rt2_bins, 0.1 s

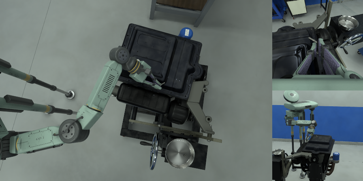R 388 735 1015, 72 36 -59, 44 -90 0, 4. Camera 476 552 1885, -14 9 -99, 56 83 0

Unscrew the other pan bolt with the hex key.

0 129 127 128 127 128 150 255
